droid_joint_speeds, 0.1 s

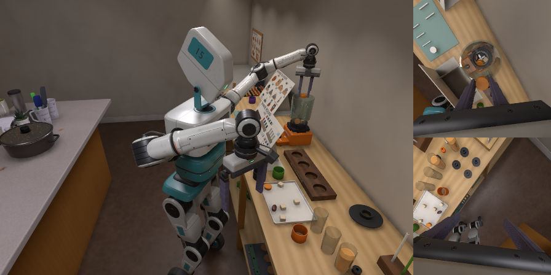R joints 146 52 -121 84 -60 109 -127, 430 -360 361, 0 0 -100, -42 -91 0, 128. L joints 153 63 -135 54 -77 116 -94, 383 605 355, 0 -2 -100, 98 21 0, 38. Torso joints 388. Base. Camera 651 -913 932, -46 73 -51, 85 52 -2

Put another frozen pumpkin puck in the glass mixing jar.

[0.00, 0.00, 0.00, 0.02, 0.00, -0.01, 0.01, 0.00, -0.56, 0.22, 0.67, -0.57, -0.61, -0.02, -0.62, 0.73, 0.004, 0.000, 0.000, 0.00]
